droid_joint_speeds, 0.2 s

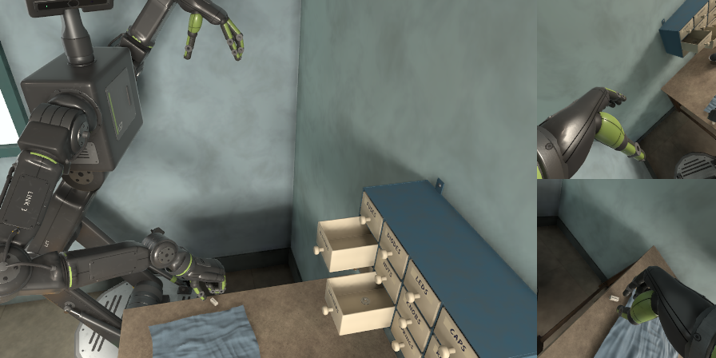R joints -13 66 -24 121 -146 38 -163, 342 -294 49, 4 -8 -100, 86 50 -1, 10, tips 15 29 125, 15 64 126, 6 44 74, -10 40 66, -22 39 59. L joints 141 9 -85 92 105 -96 84, 357 -53 588, 0 0 -100, -100 0 0, 96, tips 15 12 123, 21 -106 124, 4 -106 125, -13 -107 122, -28 -104 102. Torso joints 439. Camera 505 -990 866, -2 83 -55, 100 2 0

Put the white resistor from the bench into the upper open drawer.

[0.22, -0.28, -0.26, -0.26, -0.13, -0.02, -0.11, 0.90, 0.000, 0.000, 0.000, 0.000, 0.000, 0.000, 0.000, 0.000, 0.000, 0.000, 0.000, 0.000, 0.000, 0.000, 0.000, 0.00, 0.00, 0.00, 0.01, 0.00, 0.00, 0.00, 0.00, 0.000, 0.000, 0.000, 0.000, 0.000, 0.000, 0.000, 0.000, 0.000, 0.000, 0.000, 0.000, 0.000, 0.000, 0.000, 0.002]
